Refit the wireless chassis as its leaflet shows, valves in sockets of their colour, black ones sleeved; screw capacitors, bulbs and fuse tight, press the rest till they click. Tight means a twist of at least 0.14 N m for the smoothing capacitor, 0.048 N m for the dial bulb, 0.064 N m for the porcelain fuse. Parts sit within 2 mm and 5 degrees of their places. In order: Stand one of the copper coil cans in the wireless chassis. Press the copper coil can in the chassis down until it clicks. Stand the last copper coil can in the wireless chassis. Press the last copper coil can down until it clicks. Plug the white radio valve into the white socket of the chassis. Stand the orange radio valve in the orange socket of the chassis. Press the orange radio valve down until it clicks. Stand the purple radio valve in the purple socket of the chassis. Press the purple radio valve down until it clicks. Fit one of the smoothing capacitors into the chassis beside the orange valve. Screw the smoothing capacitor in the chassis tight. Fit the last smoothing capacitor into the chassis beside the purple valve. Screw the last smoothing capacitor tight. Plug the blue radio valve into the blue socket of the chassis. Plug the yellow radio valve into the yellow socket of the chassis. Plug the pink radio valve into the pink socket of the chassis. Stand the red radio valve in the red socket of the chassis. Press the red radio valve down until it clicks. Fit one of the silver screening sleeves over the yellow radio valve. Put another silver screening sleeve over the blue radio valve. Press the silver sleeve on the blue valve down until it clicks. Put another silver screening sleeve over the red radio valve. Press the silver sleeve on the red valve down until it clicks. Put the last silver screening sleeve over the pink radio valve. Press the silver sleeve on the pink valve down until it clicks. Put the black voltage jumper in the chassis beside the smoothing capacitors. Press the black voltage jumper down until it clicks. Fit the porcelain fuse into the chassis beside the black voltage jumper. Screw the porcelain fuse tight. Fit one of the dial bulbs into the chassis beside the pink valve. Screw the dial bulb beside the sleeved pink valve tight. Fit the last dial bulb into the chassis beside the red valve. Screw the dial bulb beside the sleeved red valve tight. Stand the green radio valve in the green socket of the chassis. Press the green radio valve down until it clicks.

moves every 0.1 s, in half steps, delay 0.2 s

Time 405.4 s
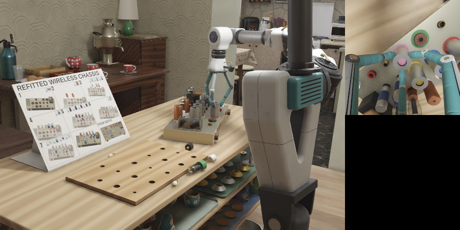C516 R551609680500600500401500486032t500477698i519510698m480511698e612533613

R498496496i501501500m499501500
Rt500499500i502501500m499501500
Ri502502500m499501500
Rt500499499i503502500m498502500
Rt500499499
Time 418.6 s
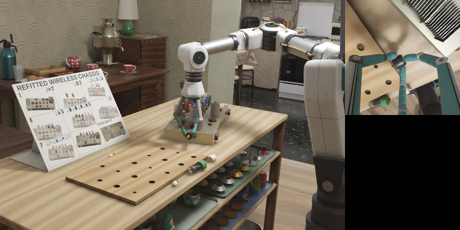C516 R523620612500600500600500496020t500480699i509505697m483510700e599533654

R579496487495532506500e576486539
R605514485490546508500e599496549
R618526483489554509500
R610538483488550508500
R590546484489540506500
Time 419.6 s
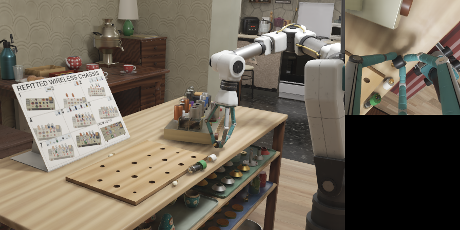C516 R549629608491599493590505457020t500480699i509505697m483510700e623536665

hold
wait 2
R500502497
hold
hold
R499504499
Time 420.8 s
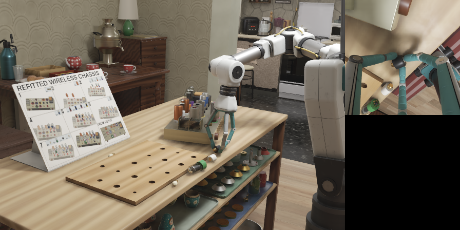C516 R549632608491599493590505457020t500480699i508505697m483510700e622537665

Rt500504499m504495498
R500502497t500501500i500500501m500500501
Rt500499500i501501500m499500500
Rt500498500i502501500m499500500
Rt500497500i503502500m499500499
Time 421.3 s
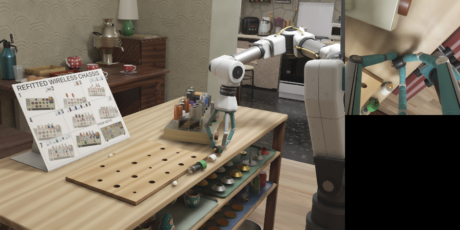C516 R549632608491599493590505457022t500479699i508505697m481511701e623537665

Rt500497500i503502501m498501500
Rt500492500i511507502m493504500
Rt500495500i512507502m494503500
Ri511506502
Rm500500499
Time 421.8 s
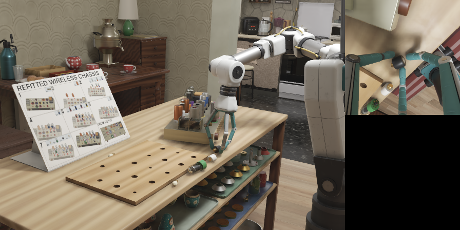C516 R549632608491599493590505457036t500472699i516509698m477513700e623537665

R500492497
R500478497i501501500
R500460497i501501500
R500444497e517466499
R500440497
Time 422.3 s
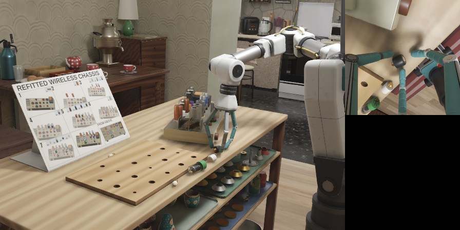C516 R549629608492599493590505457044t500471699i524514699m476514699e623536665

R500446497
R500460497
R500478497
hold
hold
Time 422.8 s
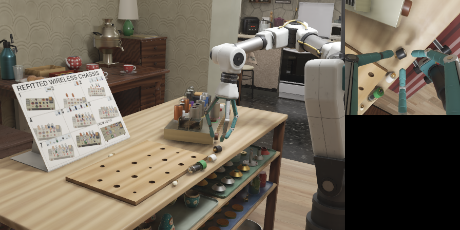C516 R549620608491599493590505457044t500471699i525514699m476514699e625531665

hold
hold
B501503500
B503514500
B506530500
B509545500
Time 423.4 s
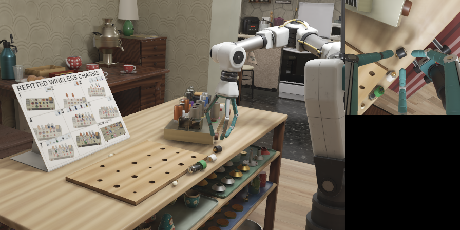C516 R549619608491599493590505457044t500471699i525514699m476514699e624531665

B511555500
B512558499
B512554499
B510544500
B507531500
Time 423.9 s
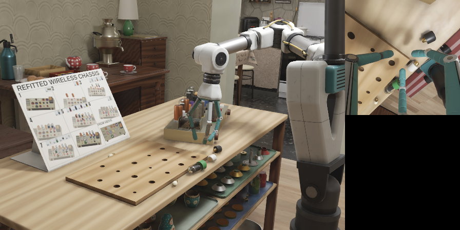C516 R527619591492599494590505457044t500471699i525514699m476514699e599530647

B503515500
hold
hold
hold
hold
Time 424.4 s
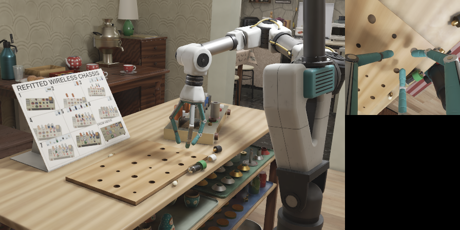C516 R518619585492599494590505457044t500471699i525514699m476514699e596531643

hold
hold
hold
hold
hold
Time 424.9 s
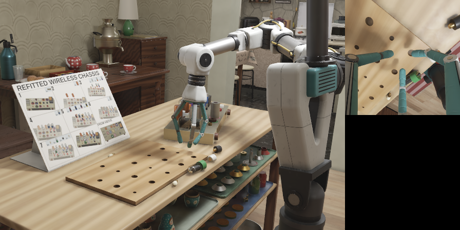C516 R518619586491599493590505457044t500471699i525514699m476514699e594531642

R510490504499496504500
R519480512495490509500
R534478522491478519500
R544484529486468528500t500501500i499499500m501499500
R551496535484458539500i500499500m500500501
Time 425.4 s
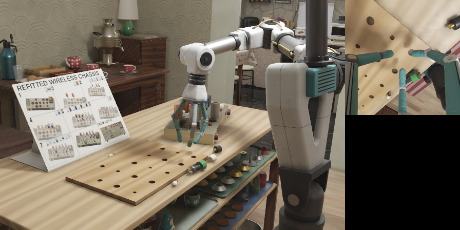C516 R520617587489599492591507459044t500471699i525514699m476514699e601531644

R554500538483452546500
R556504539484448553500
R554506538486448557500m500500499
R554508538489450560500
R554510535493452561500
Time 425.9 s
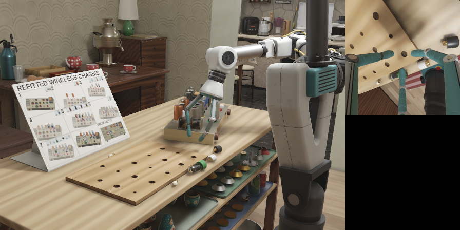C516 R529615593467591474594531486043t500472699i524513699m475514700e638545646

R553508537496456564500
R551510536498460565500
R550510537501464565500
R547512537502466566500
R547514537505472563500
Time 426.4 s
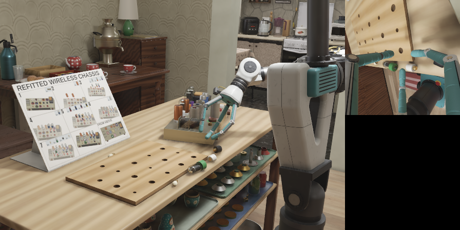C516 R537615599446572456576564510043t500472699i524513699m476514699e664554636

R546516536506476559500i499500500m501500500
R543518533505484548500t500504499i495498499m504498499
R537522528505488537500t500501500i499500500m500500501
R525518520m500500501
R513512509
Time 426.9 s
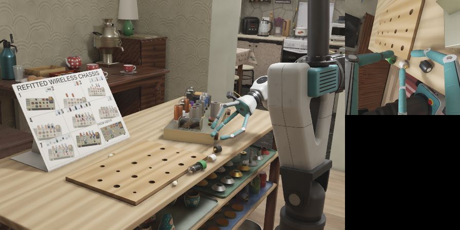C516 R546617606430545445539589523038t500474699i522513699m478513699e680555626

Rt500499500
hold
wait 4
R500500494
hold
hold
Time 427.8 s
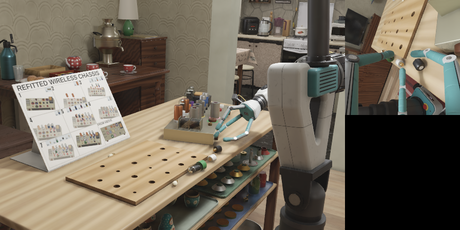C516 R549618608428541444532591525041t500473699i523513699m477514700e681555626

hold
R498520496500508500500
R497538495501514501500
R498556493501516501500
R498560493500512500500
R498556496500508500500
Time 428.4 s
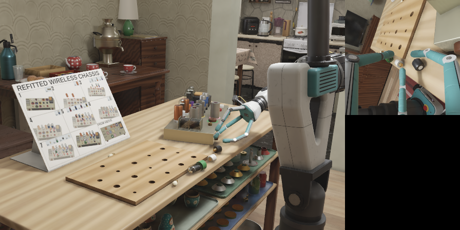C516 R548621608426541447533591524041t500473699i523513699m477514700e681555625

R500544497
R501528499
hold
hold
hold
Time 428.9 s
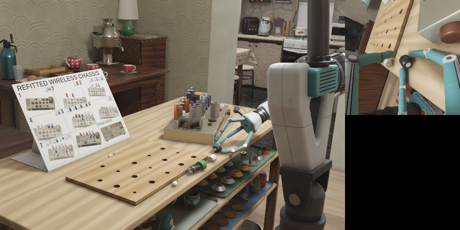C516 R548630608423540450534591522041t500473699i523513699m477514700e680557626

Rt500502500i498499500m503498499
Rt500508500i493496500m505497499
Rt500510500i491495500m505497500
Rt500505500i496498500m504498500
Rm501500500
Rt500502499i495497498m506497498
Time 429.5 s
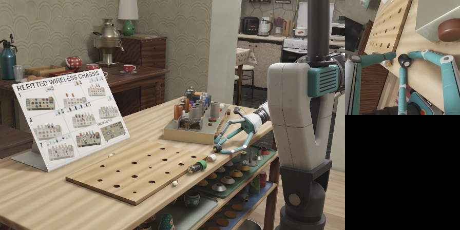C516 R548631608423541450534591522028t500482699i517510700m480511700e680557626

Rt500507497i489494496m511494496
Rt500509497i486492495m514492495
Rm513494496
Ri487495496
hold
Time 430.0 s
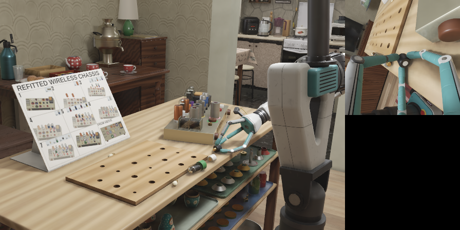C516 R548631608423541450534591522022t500486697i516507699m482508698e680557626

hold
R500500497
R500492497
R500480497i487496496m513496496
R500464497
R500452497
R500448497
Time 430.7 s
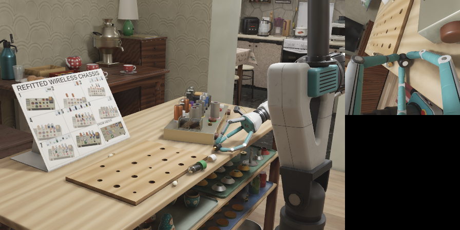C516 R548628607423540450534591522021t500486697i516507699m482508699e681556626

R500452497
R500468497
hold
R500494497
hold
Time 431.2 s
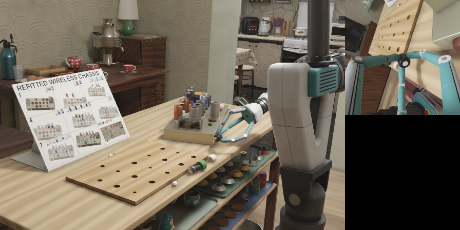C516 R548620607423541450534591522021t500486697i516507699m482508699e683554624

Rm514496496
Ri486496496
R500490497
R501470499501500499500
R500440503505500497500e520490483
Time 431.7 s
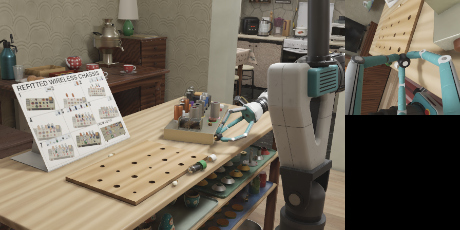C516 R548619607423541450534591522021t500486697i516507699m482509699e683554624

R500408506510500492500e524488479
R500394518515498486500
R502398537520498481500
R504416568527498473500
R505436602534498466500
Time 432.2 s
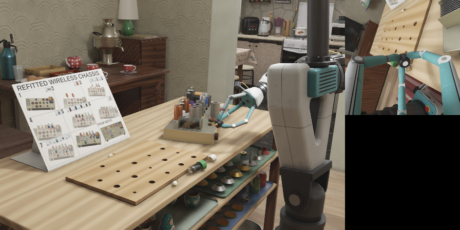C516 R548603610426549453539587529021t500486697i516507699m482509699e686551621

R505452629540498458500
R505466647546496452500
R503474656548496449500
R503480658551494446500e385488574
R503486658549494445500i486496495e375476570
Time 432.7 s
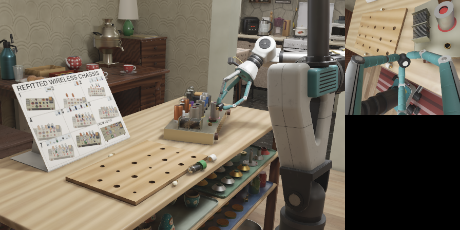C516 R551595636445577469559563551021t500486697i516507699m482509699e674551631

R503490658548492444500e372466562
R503494658548492444500
R503498658546492442500i486497496
R503504656545490441500
R501510654545490441500
